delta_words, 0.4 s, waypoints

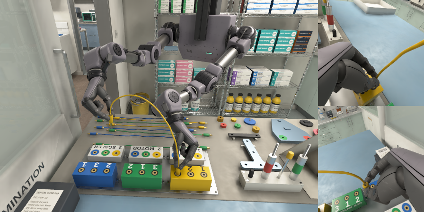R -161 314 502, 61 70 -36, -61 12 -78, 1, tips 13 35 124, 21 57 126, 5 45 63, -12 43 55, -28 40 51. L 67 443 420, -34 69 -64, -93 -14 33, 0, tips 18 -40 125, 21 -54 126, 5 -44 66, -12 -42 58, -28 -40 53. Base. Camera 537, 0 48 88, 100 -1 0

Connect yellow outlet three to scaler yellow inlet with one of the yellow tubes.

R right 1 down 1 away 2 tipaway 0 close 1t502509498i499491497m500500501r500500500l500500500 L right 1 down 5 away 1 tipaway 1 tipright 1t501471487i498527486m500500499r500500498l500500499 B500500500
